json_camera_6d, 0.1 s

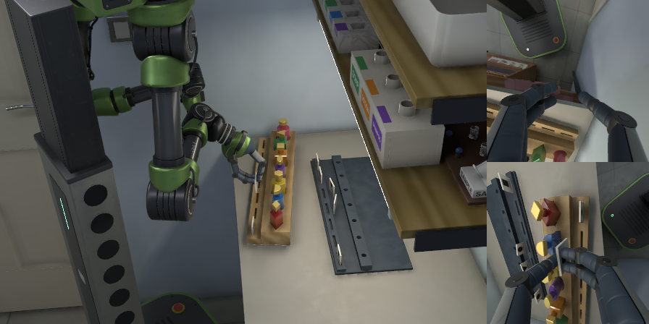R 26 48 1902, 37 82 44, -93 29 24, 0, tips 0 -17 146, 12 -2 140, -12 -2 140. L -157 -106 2153, 5 81 58, -20 -56 80, 31, tips 0 25 146, 12 -23 147, -12 -24 147. Base. Camera 2108, -5 -81 -59
{"right": {"position": [0.026, 0.048, 1.902], "rotation": [-0.070, 0.500, -0.863, -0.926, 0.290, 0.243], "gripper": 0.000, "thumb": [0.000, -0.017, 0.146], "index": [0.012, -0.002, 0.140], "middle": [-0.012, -0.002, 0.140]}, "left": {"position": [-0.157, -0.106, 2.153], "rotation": [-0.979, 0.159, -0.130, -0.199, -0.565, 0.801], "gripper": 0.031, "thumb": [0.000, 0.025, 0.146], "index": [0.012, -0.023, 0.147], "middle": [-0.012, -0.024, 0.147]}, "base": [0.000, 0.000, 0.000]}

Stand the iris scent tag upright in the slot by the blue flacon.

{"right": {"position": [0.019, 0.091, 1.935], "rotation": [-0.089, 0.484, -0.871, -0.926, 0.282, 0.251], "gripper": 0.000, "thumb": [0.000, -0.008, 0.142], "index": [0.012, -0.008, 0.136], "middle": [-0.012, -0.008, 0.136]}, "left": {"position": [-0.157, -0.106, 2.153], "rotation": [-0.979, 0.159, -0.131, -0.199, -0.565, 0.801], "gripper": 0.032, "thumb": [0.000, 0.025, 0.146], "index": [0.012, -0.023, 0.147], "middle": [-0.012, -0.024, 0.147]}, "base": [0.000, 0.000, 0.000]}
